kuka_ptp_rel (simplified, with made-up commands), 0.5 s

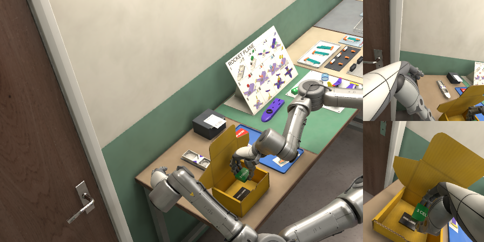R joints 92 8 -75 95 51 -96 111, 577 236 931, 3 10 -99, 100 -8 2, 42, tips 14 21 134, 25 78 136, 7 79 135, -11 79 131. L joints 48 73 -4 74 107 -82 26, 672 496 1103, -1 -74 -67, -100 2 0, 104, tips 9 10 133, 25 -112 135, 7 -113 135, -11 -113 131. Torso joints 600. Base. Camera -136 1263 2218, 54 -57 -62, -79 -60 -15

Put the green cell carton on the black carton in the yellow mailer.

R: PTP_REL {A1 0.31, A2 -1.04, A3 0.03, A4 -1.50, A5 -0.01, A6 0.28, A7 -0.32}
R: GRIP(27.2)
